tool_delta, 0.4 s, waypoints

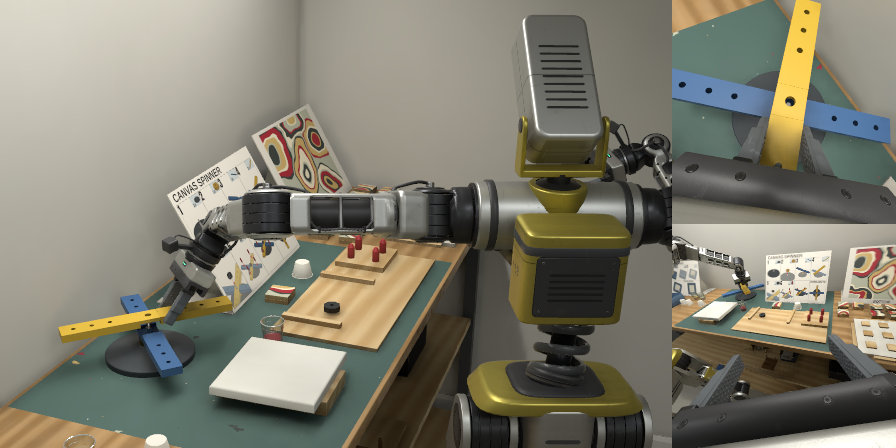R 530 602 1896, -94 34 -2, -6 -11 99, 110. L -330 791 1580, -52 82 -24, -43 0 90, 39. Base. Camera 877, 0 35 94, 100 -1 0

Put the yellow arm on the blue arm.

R500500500 L493500509500500500461 B500500500
